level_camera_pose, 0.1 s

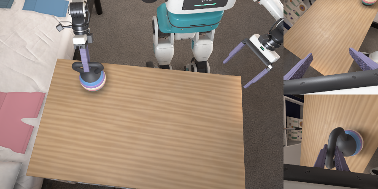R -251 1039 554, 3 82 -57, 1 57 82, 24. L 406 988 501, -49 82 -30, -53 0 85, 128. Camera 1229, 0 93 38, 100 0 0
R437760389503582443501557582024 L602747375451582470447500585128

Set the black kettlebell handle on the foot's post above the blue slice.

R437759390503581441501559581000
